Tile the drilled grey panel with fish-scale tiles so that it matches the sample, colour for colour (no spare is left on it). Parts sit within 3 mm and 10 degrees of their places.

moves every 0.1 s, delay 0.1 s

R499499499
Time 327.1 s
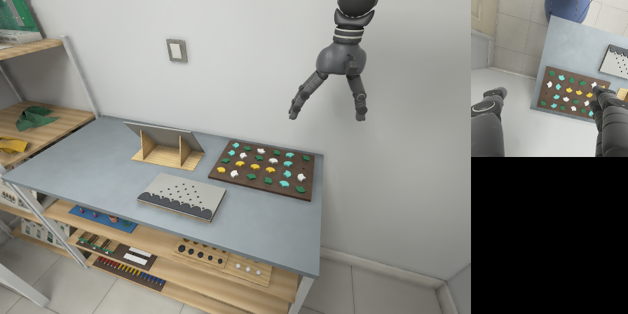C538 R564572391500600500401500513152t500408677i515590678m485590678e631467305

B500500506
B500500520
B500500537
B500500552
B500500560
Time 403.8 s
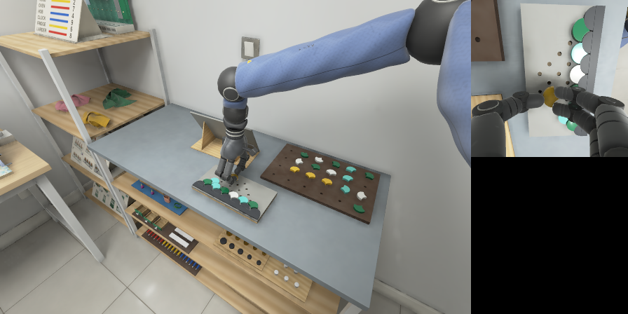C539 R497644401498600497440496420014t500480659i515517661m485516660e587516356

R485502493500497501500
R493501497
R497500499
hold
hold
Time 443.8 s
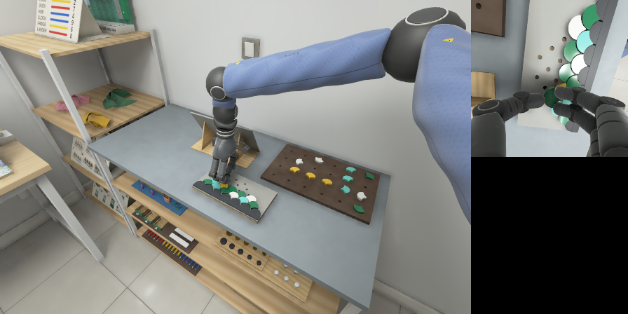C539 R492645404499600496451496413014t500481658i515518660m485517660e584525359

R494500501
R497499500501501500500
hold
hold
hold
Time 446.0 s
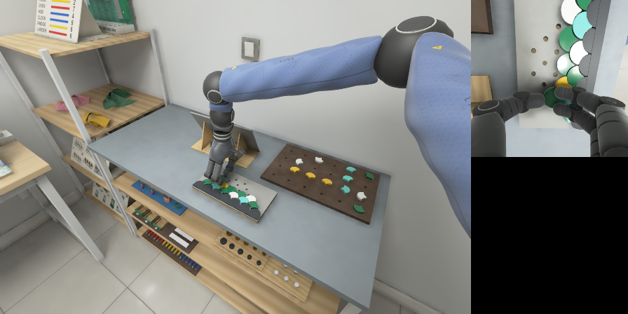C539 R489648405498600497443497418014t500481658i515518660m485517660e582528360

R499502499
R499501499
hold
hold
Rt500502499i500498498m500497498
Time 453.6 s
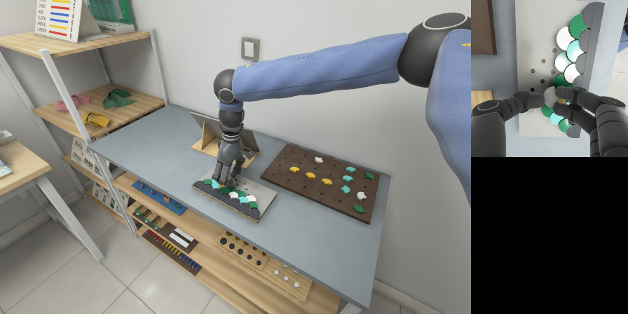C539 R497645400498600497444496417014t500481658i515518660m485517660e591526358

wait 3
R500500500
R501502500501498499500
R501504500502497499500
R500504500
R500504500
R500505499
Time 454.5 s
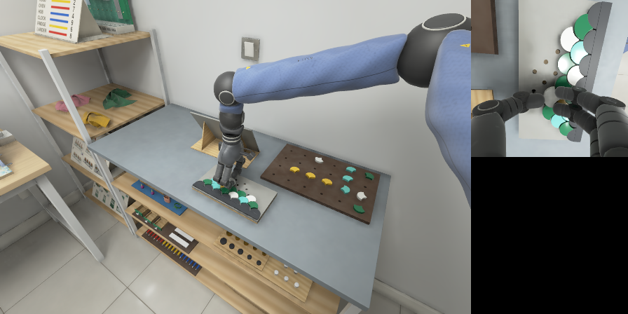C539 R497647400498600498446498416014t500481658i515518660m485517660e591527358

R499504499
R498503499
R498502499
hold
R499500499
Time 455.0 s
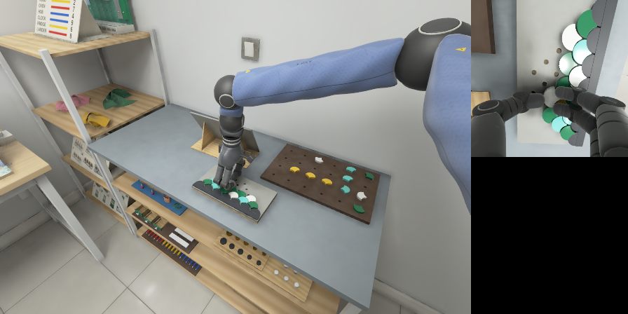C539 R497650400498600498446498416014t500481658i515518660m485517660e591528358

R499500499
hold
hold
R499499499t500503499i500497498m500497498
R499498499t500501500i500499500m500499500
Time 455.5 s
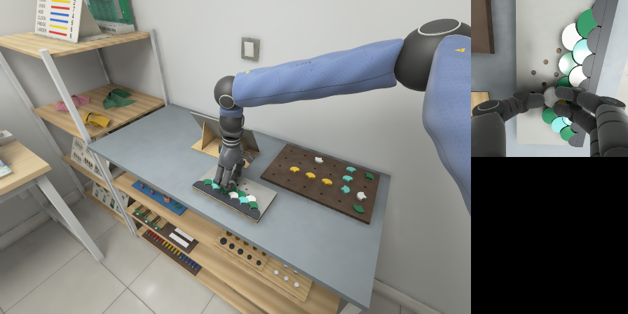C539 R497650400498600498446498416014t500481658i515518660m485517660e591528358

R499496499t500499500i500501500m500501500
R500493499t500497500i500503500m500503500
R507491500500499500500i500504500m500504500
R516489500500498500500i500503500m500504500
R529489501500497500500i500501500
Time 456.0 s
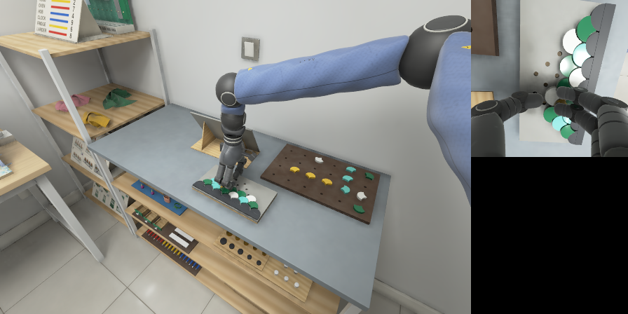C539 R500647400498600498447498415020t500478658i515521660m485520660e592527358

R540490502500495500500e530491489
R548491503500495500500e535490486
R550492503500495500500
R551493503499495500500
R551494503499494499500
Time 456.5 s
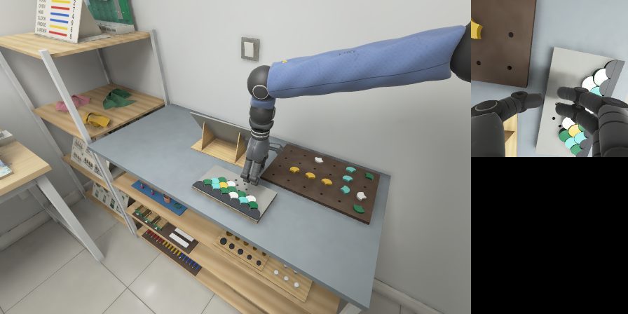C539 R523643402498600498455498411021t500477658i515521660m485521660e609522351

R551496503500494499500e532495483
R551497503500495500500e532496482
R551497503500495500500e531498482
R552498503500495499500e529499482
R552499503499494499500e528500482
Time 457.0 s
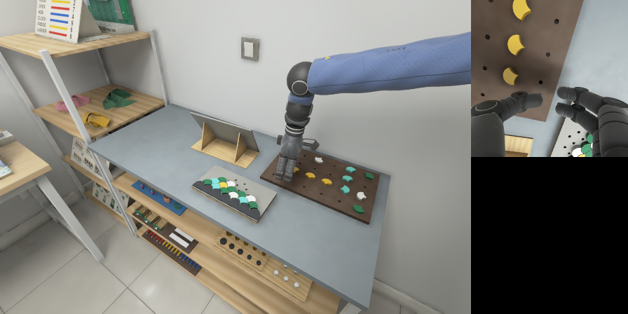C539 R550642404498600497464497407021t500477658i515521660m485521660e628519341

R551499503499494500500e526500482
R551500503500495499500
R551500503500495499500
R551500503500495499500
R550500502500495500500e520501484
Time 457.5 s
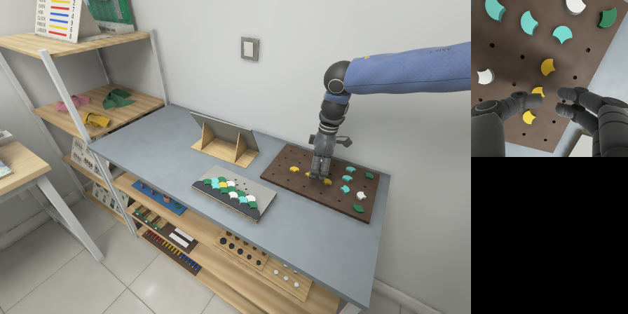C539 R579642406498600496474496403021t500477658i515521660m485521660e642519331

R549501502500495499500
R546500503500495499500
R538500502500496499500
R531500502500497499500
R522500501500497499500
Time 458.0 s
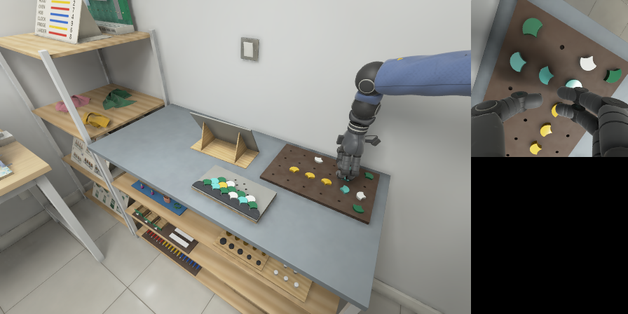C539 R602643408499600496483495402021t500477658i515521660m485521660e652519322

R515500500
R507500499
R502500499
hold
hold
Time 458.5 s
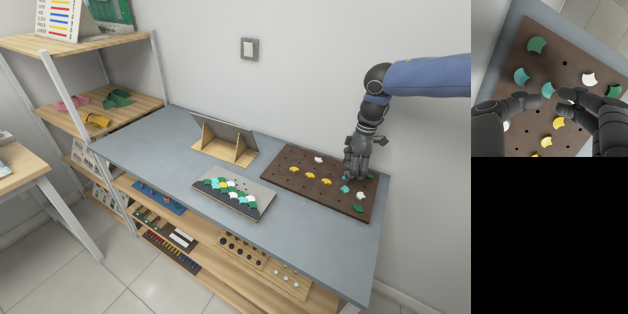C539 R609644408499600495485495401021t500477658i515521660m485521660e654520320

hold
hold
hold
R498498499
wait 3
R500504501500499500500e498503503
R500510502e498506504
R500513501e499509504
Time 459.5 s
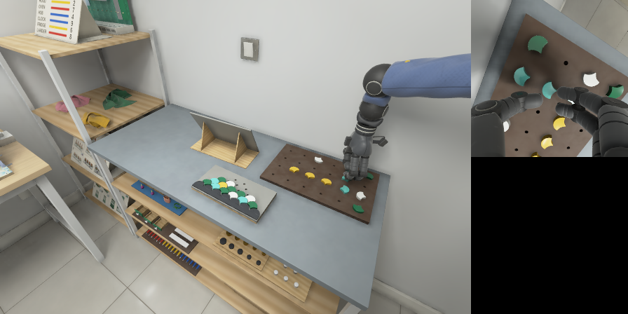C538 R609646409499600496485495401021t500477658i515521660m485521660e654520321

R501513500501500500500e500509503
R500510500e501509502
R500507499t500505500i500495500m500496500
R499503499500500500500m500495500
R499501499t500505500i500495500m500495500
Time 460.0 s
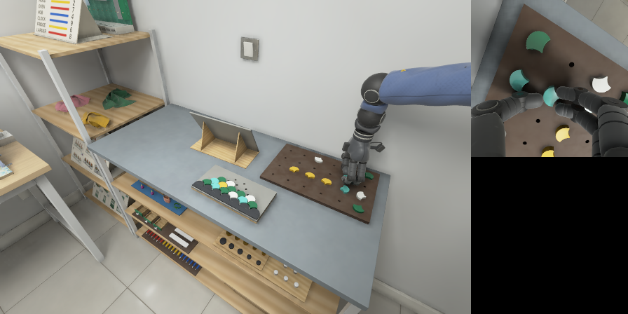C539 R609652409499600496486496401017t500480658i515519660m485520660e654523322

Rt500499500i500499499m500495500
Ri500498499m500499500
Rt500501499i500497498m500498499
Rt500503498i500497498m500498498
R499498499i500497499
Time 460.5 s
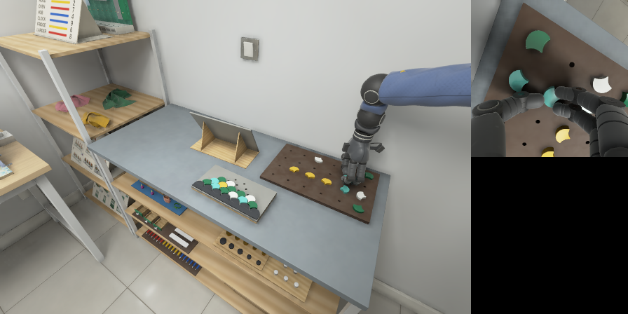C539 R609652409499600496486496401015t500480658i515518660m485516661e654523322

R499495499
R499490499t500503499
R499487499
R498486499
R491488499500501500500
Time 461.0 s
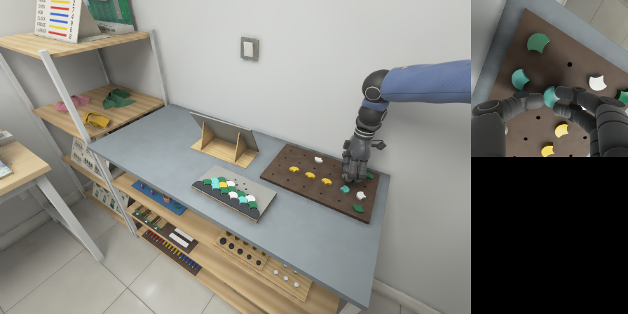C539 R609649409499600496486496401014t500480658i515518661m485517660e654522322

R482490498500502500500
R468492495500504500500
R456492493500505500500e486498513
R449494492500506500500e482498516
R445494492500506500500t500504498i500496498m500497498e480500518
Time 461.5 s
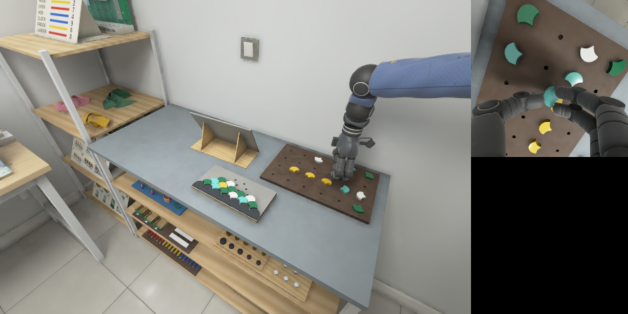C539 R597645407499600496480496402014t500480658i515518661m485517660e651520324

R445496492499507500500m500496498e479503519
R445496492499507500500i500495498e479505519
R444498491500506500500e478506519
R444498491500506501500e476504519
R444498492500507501500e473503520
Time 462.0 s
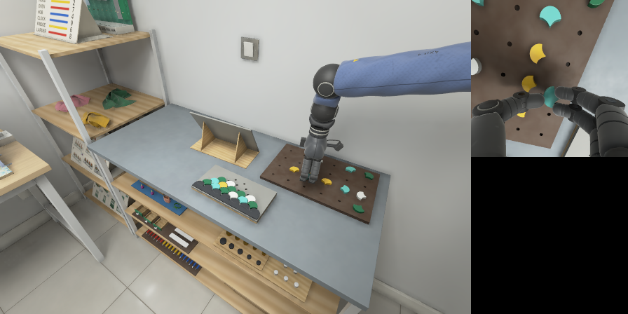C539 R565643403499600496468496405014t500480658i515518661m485516660e639520334

R445498492500507500500
R445500491500506500500
R445500491500506501500
R445500492499507501500e468506519
R445500492500507501500e465505519
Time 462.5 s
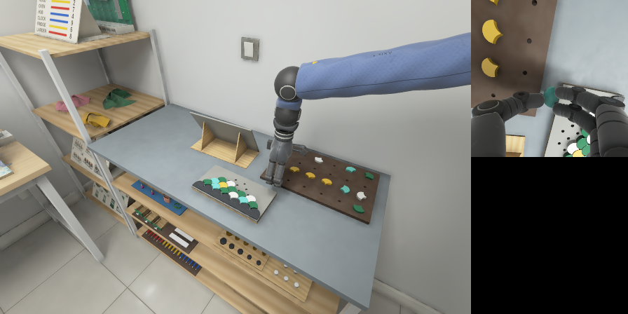C539 R539644399499600496457496410014t500480658i515518661m485516660e624522344

R447501492500506500500
R451500492500506500500
R458500493500505501500
R465500494500504501500i500496498
R475501496500503500500
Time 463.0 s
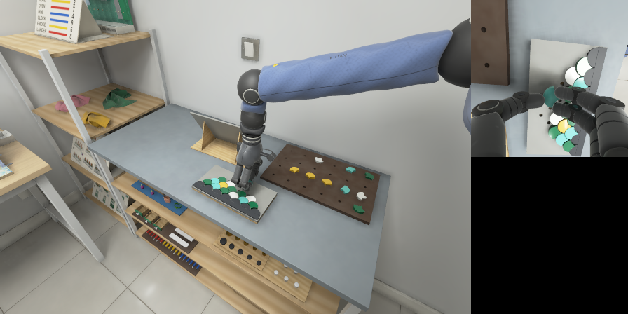C539 R511645395498600496446496416014t500480658i515518661m485516660e606524353

R483501497500502500500t500503499m500497499
R490500498e494501502
hold
Ri500497499
R499499499
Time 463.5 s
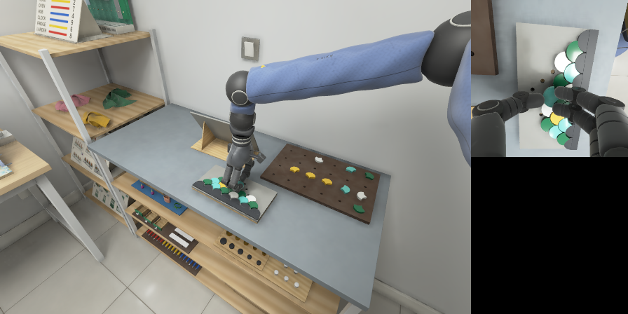C539 R505645394498600496444495417014t500480659i515517661m485516660e600525355

hold
hold
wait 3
R500500499
hold
hold
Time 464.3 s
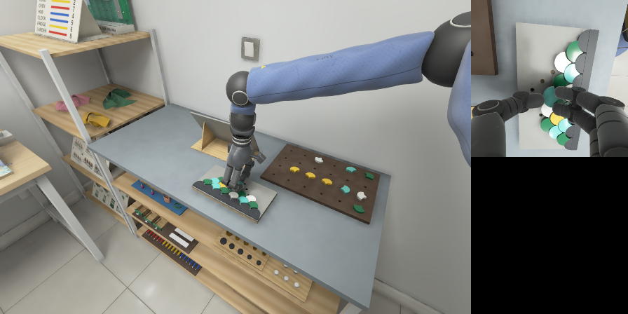C539 R505645394497600496444495417014t500480659i515517661m485516660e600525355

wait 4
R499500500501500499500
R500502500501499497500
R501503500501497497500
R500504500501498498500
R499504499
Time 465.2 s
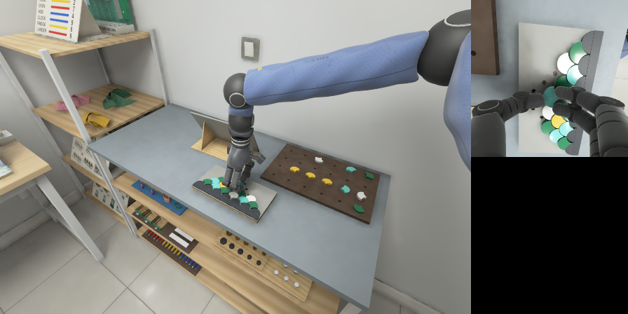C539 R506647394500600497446498416014t500480659i515517661m485516660e598525356

R499504499
R499504499
R498503499
R498501499
R499500499
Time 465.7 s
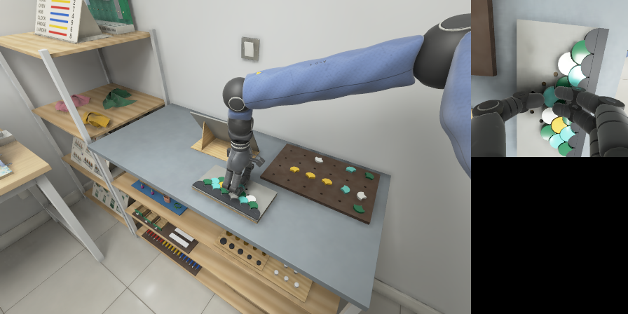C539 R505649394501600498446498416014t500480659i515517661m485516660e597526356

hold
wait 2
Rt500502499i500498499m500498499
R499497499t500501500i500499500m500499500
R499495499t500499500i500501500m500501500
R500493500t500497500i500503500m500503500
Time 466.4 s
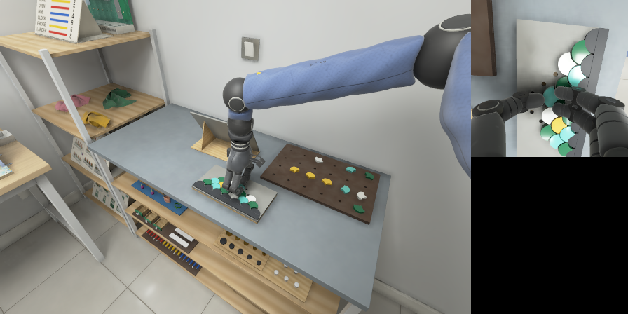C539 R505649394501600498446499416014t500480659i515517661m485516660e598526356

R506489503500498500500t500496500i500504500m500504500
R514486507500497500500t500498500m500504500
R526486512500494500500m500503500
R536488517500492500500i500501499e522490490
R543490521500491501500i500500499e524492489
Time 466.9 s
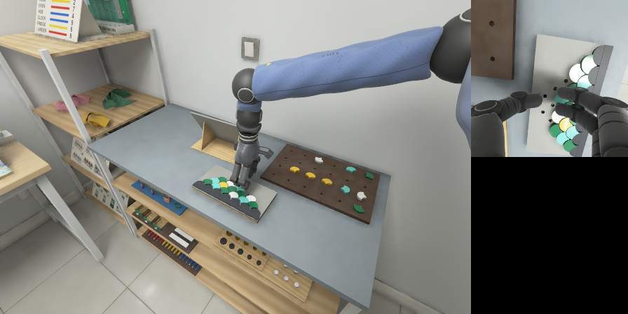C539 R514644398501600498452498412022t500477659i515521661m485521660e602523354

R546493523500490501500e524494489
R546497523499490501500
R546498523500490500500
R546499523500490500500
R545500522500490500500
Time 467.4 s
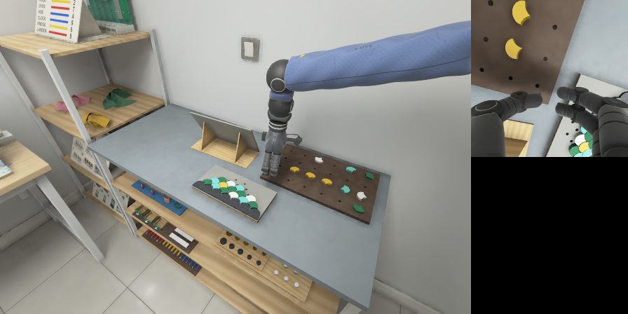C539 R538642411499600497469497405022t500477659i515521660m485521660e615519348

R542501520500491500500
R537502517500492500500e508500496
R528502514500494500500
R519502509500496500500
R510502505
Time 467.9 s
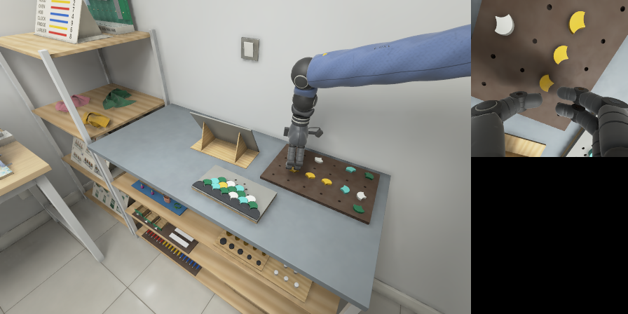C539 R557643420499600495482495402022t500477659i515521660m485521660e622519344

R504502502501499499500
hold
hold
hold
hold
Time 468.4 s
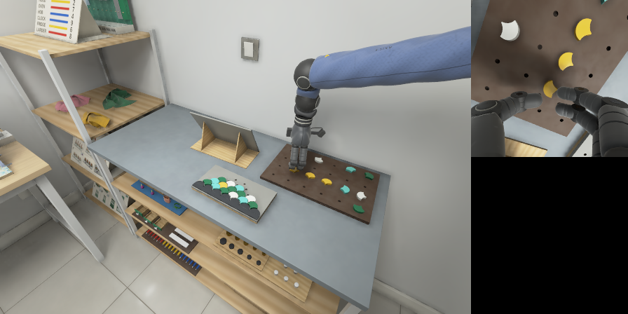C539 R560644422499600496485496401022t500477659i515521660m485521660e622519344

R500504499
R501510499
R502513499
R501512499
R500510499
R499507499t500505500i500496500m500496500
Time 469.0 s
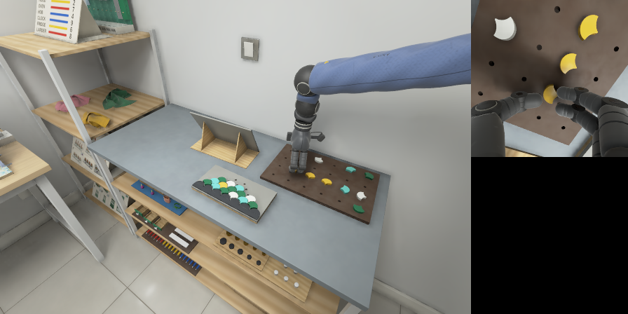C539 R561650422499600496485496401022t500477659i515521660m485521660e623523345

R499503499i500495500m500495500
R499501499t500505500i500495500m500495500
Rt500499500i500499500m500495500
Rt500499499i500499499m500499499
Rt500501498i500497498m500498498
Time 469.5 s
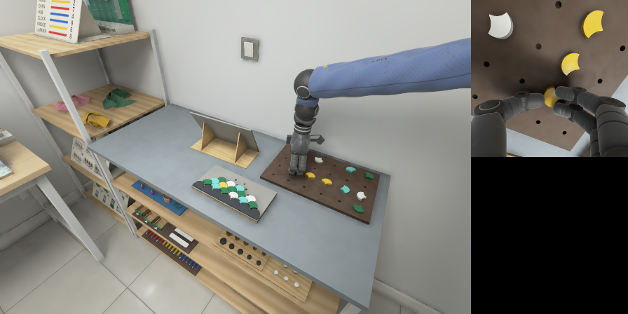C539 R561652422499600496485496401015t500481659i515518661m485517661e623524345

Rt500504498i500496498m500497498
R499498499t500503499i500497499m500498499
R499494499
R499490499
R499488499t500503499m500497499
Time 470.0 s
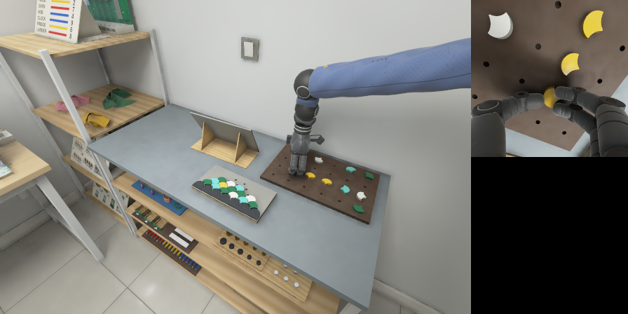C539 R561652422499600496485496401014t500480658i515518660m485517660e623524345

R498487498
R493487495500501500500
R486488491500503500500
R476490484500506500500e494496502
R467491477499509500500
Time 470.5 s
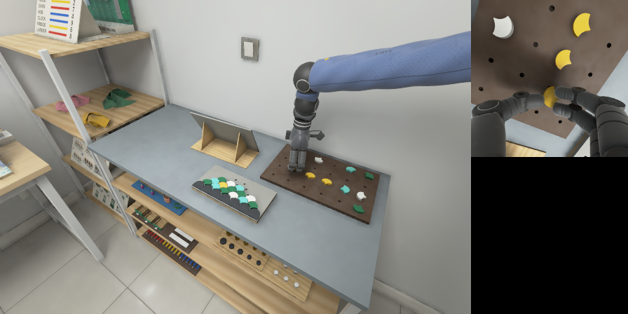C539 R558646420499600496483496402014t500480658i515518660m485516660e623521344

R461493473499510500500
R458496471500510500500t500504498i500496498m500497498
R458498471500511500500m500496498
R458499471499511500500t500505498
R458500471499511500500e485505509
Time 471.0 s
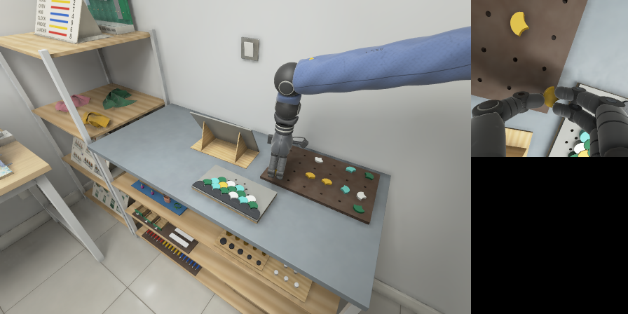C539 R541643408499600497467496406014t500480658i515518660m485516660e620521346

R458500471499510500500i500495498e484505509
R462501473499510500500e484507509
R466502476500509501500e486509508
R474501482500507501500
R482501487500504501500
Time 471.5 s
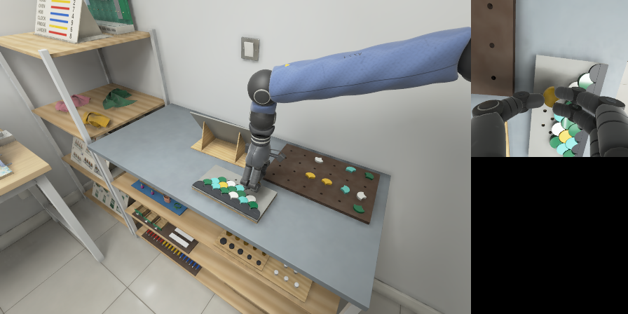C539 R518644392498600497448496415014t500480659i515517660m485516660e611523351

R489501492499502500500t500504498i500496498
R494501496499501500500t500503499m500497499
hold
Ri500497499
hold
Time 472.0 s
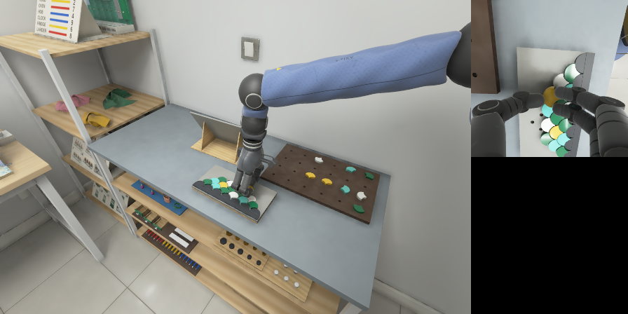C539 R513645389498600496444495417014t500480659i515517660m485516660e609524352

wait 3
R499499499
hold
hold
R499499499
hold
hold
R499500499502499499500
R500502499504498498500
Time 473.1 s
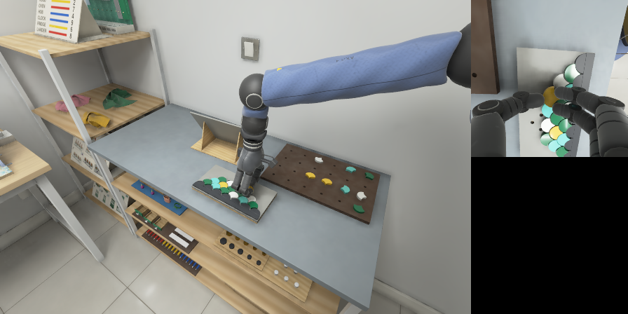C539 R513645389497600496444495417014t500480659i515517660m485516660e609524352

R501503499504498498500
R500504500503499498500
R500504500
R499505499
R499504499
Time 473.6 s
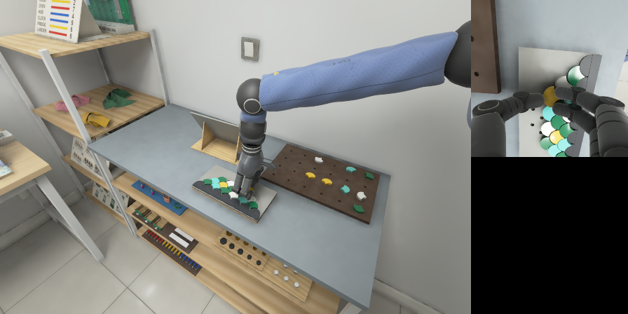C539 R514648389500600501446501416014t500480659i515517660m485516660e608524352

R498503499
R498501499
R499501499
hold
hold
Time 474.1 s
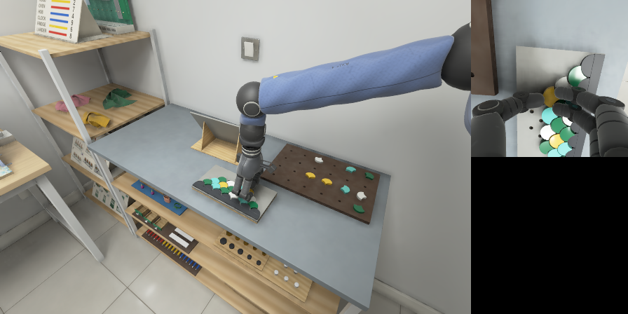C539 R514650389500600501446501416014t500480659i515517660m485516660e607526353

Rt500504498
hold
Rm500497498
Rt500505497i500496498
hold
Rt500504498i500497499
R499499499t500502499i500499499m500499499
R499498499t500499500i500501500m500501500
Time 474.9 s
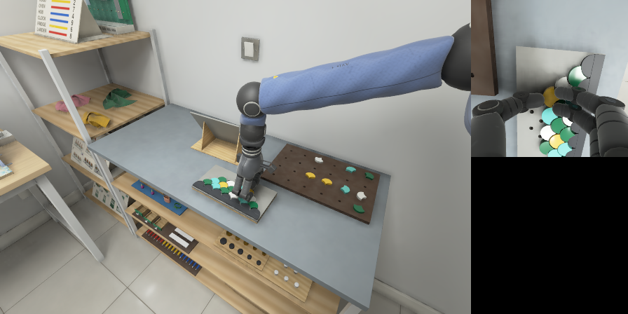C539 R514650389500600501446501416014t500480659i515517660m485516660e607526353

R499496499t500498500i500502500m500502500
R500494500t500496500i500504500m500504500
R505490500500503500500t500497500m500505500
R514488500500506500500t500499500
R527488500499512500500m500502500e526494488
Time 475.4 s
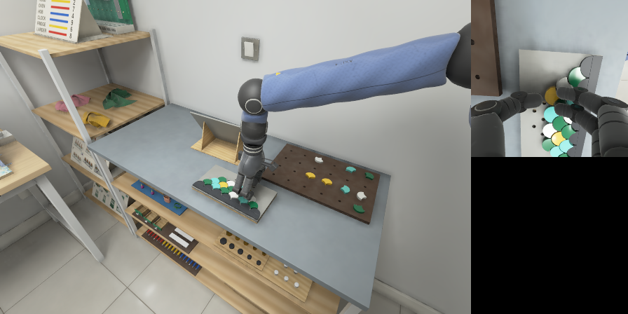C539 R516647389500600501444501417021t500477659i515521660m485520660e609525352

R539489500499517500500e531488483
R547490501499520500500e533482479
R549492502499521501500e537489477
R550493502499522501500e540499477
R551495502499522500500e540505477
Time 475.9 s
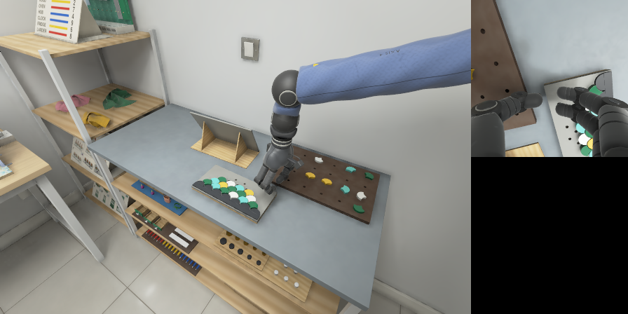C539 R538643390499600500419499441022t500477659i515521660m485521660e625518343

R551496502500522500500e538507476
R551498501500522500500e537508475
R551498501499522500500e535507475
R551499502499522500500
R550500502500522500500
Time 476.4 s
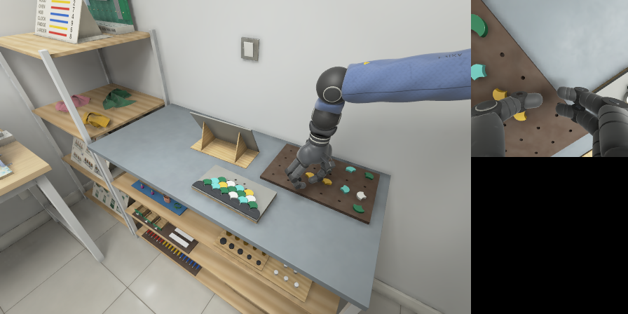C539 R566642391497600499402497478022t500477659i515521660m485521660e646521329

R550501501500522500500
R549501501500521500500e527508475
R546501501500520500500e524507476
R538500501500517500500e520508480
R531501501500514500500e515509485
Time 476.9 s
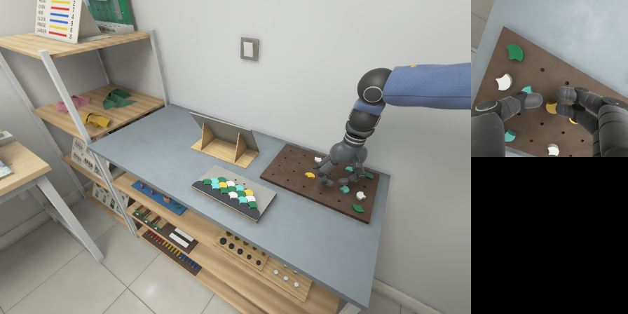C538 R592643392496600500402496517022t500477659i515521660m485521660e661525315

R523501501500511500500e510504489
R515501500500507499500e507504493
R508500499501504499500
R503500499
R500500499
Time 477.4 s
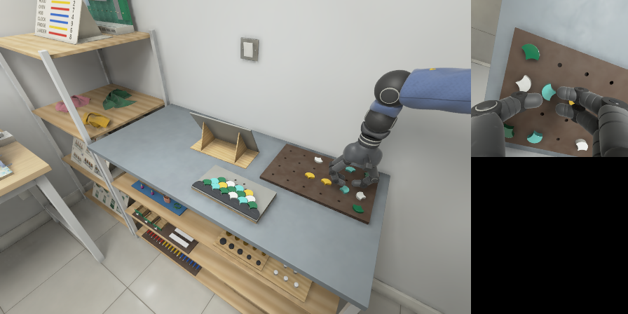C538 R601644393496600501405495532022t500477659i515521660m485521660e667528309

hold
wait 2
R500504500
R501510501
R502513501
R501513500
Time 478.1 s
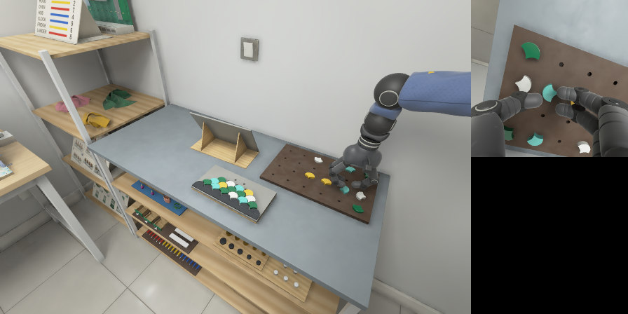C538 R602647393496600501405496532022t500477659i515521660m485521660e667529310

R500510499500500500500
R499507499t500505500i500496500m500496500
R499503499t500506500i500495500m500495500
R498501499i500495500m500495500
Rt500504500i500495500m500495500
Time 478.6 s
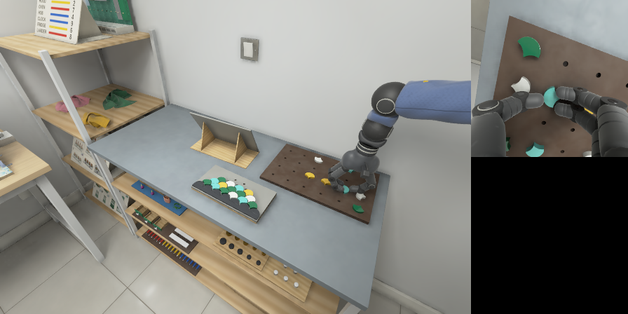C538 R603652394496600501405496532016t500480659i515519660m485519660e667532310

Rt500500499i500499499m500499499
Rt500502498i500498498m500498498
Rt500503497i500496497m500497497
R499499499t500504498
R499495499m500496498
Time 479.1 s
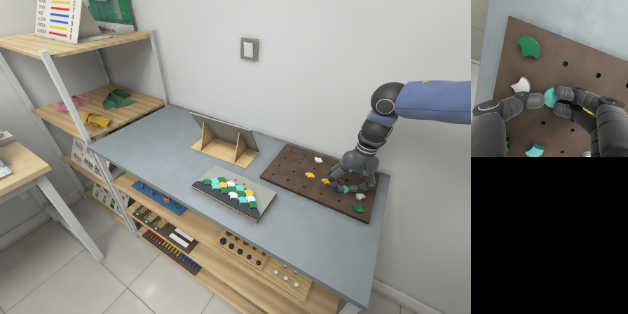C538 R602652394496600501405496532014t500481658i515518660m485518660e667532311

R499491499
R499488499e500494498
R498487499
R491487500500497500500
R481489502500494500500
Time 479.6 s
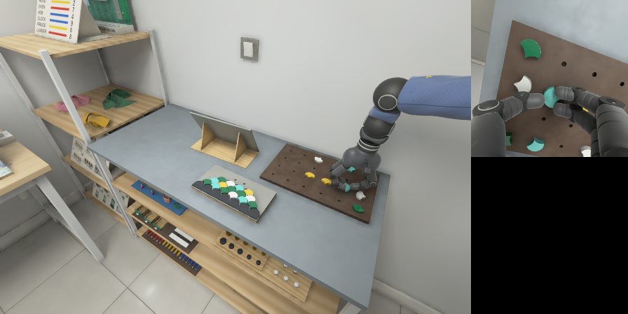C538 R602648393496600501405496532014t500481658i515518660m485517660e667529310

R467492504500489500500
R455494505500485500500e476494526
R447494506500482500500e469491531
R444494506500481500500
R443495506500481500500
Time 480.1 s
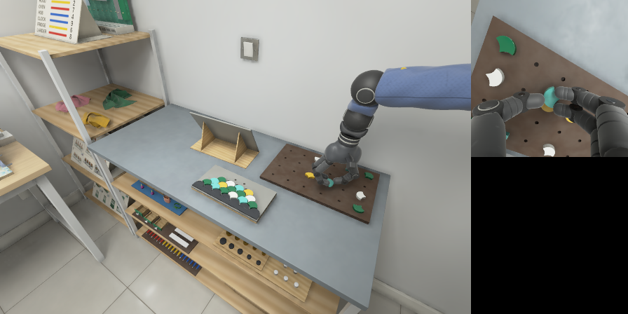C539 R584645396496600500401496510014t500481658i515518660m485517660e657525320

R443496506500481500500
R443497507500481500500e463497530
R443498507500481501500e460495529
R443498506500481501500e459495527
R444499505500480500500
